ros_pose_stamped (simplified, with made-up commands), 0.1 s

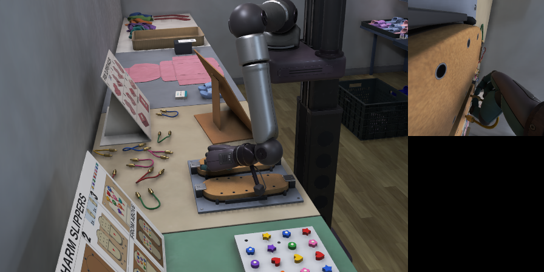R 343 276 45, 9 -86 -50, 100 9 3, 2, tips 17 33 107, 19 55 108, 7 45 63, -10 43 55, -22 42 51. Base. Camera 495 1451 689, -10 -90 -42, -99 13 -4
pose: {position: {x: 0.3427, y: 0.2760, z: 0.0446}, orientation: {x: 0.590, y: 0.634, z: -0.328, w: 0.378}}
gripper: {position: 0.0017}
thumb: {thumb_x: 0.0168, thumb_y: 0.0333, thumb_z: 0.1074}
index: {index_x: 0.0187, index_y: 0.0546, index_z: 0.1083}
middle: {middle_x: 0.0066, middle_y: 0.0453, middle_z: 0.0629}
ring: {ring_x: -0.0101, ring_y: 0.0428, ring_z: 0.0555}
little: {little_x: -0.0220, little_y: 0.0418, little_z: 0.0506}
base: {forward: 0.0000, left: 0.0000, turn_left: 0.000}

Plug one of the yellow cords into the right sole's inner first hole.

pose: {position: {x: 0.3416, y: 0.2757, z: 0.0408}, orientation: {x: 0.589, y: 0.635, z: -0.329, w: 0.377}}
gripper: {position: 0.0000}
thumb: {thumb_x: 0.0198, thumb_y: 0.0523, thumb_z: 0.0954}
index: {index_x: 0.0236, index_y: 0.0347, index_z: 0.0924}
middle: {middle_x: 0.0066, middle_y: 0.0451, middle_z: 0.0622}
ring: {ring_x: -0.0106, ring_y: 0.0423, ring_z: 0.0558}
little: {little_x: -0.0214, little_y: 0.0410, little_z: 0.0512}
base: {forward: -0.0001, left: 0.0000, turn_left: 0.000}
